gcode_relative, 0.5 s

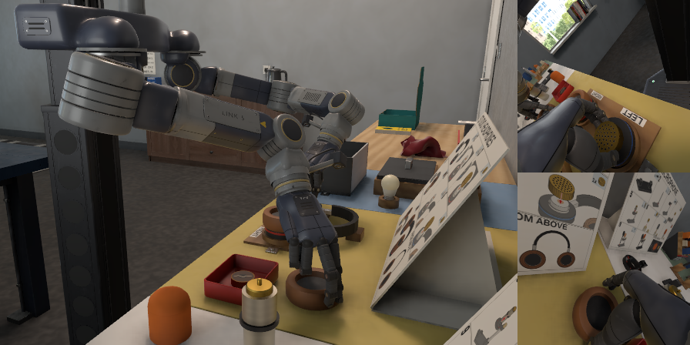R 484 -379 31, 0 0 -100, 51 -86 0, 96, tips 15 -12 123, 24 104 125, 7 106 125, -10 40 66, -21 40 59. L 451 -25 49, 0 -1 -100, 65 76 -1, 44, tips 17 -18 124, 24 -78 125, 6 -77 125, -10 -42 56, -22 -42 51. Base. Camera 492 -1018 373, -15 96 -26, 99 16 1

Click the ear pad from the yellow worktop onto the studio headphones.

T1 G91 G1 X-0.5 Y0.1 Z-8.0 A0.0 B0.0 C0.0 S49.1
T1 M100 (thumb) 1.0 42.0 3.3
T1 M100 (index) -1.3 -21.5 4.1
T1 M100 (middle) 0.0 -20.4 0.5
T1 M100 (ring) 0.0 0.0 -2.3
T1 M100 (little) 0.6 -0.1 -1.5
T2 G91 G1 X-0.1 Y0.1 Z0.4 A0.2 B0.0 C-20.4 S27.8
T2 M100 (thumb) -2.6 0.0 0.0
T2 M100 (ring) 0.4 -1.1 -1.1
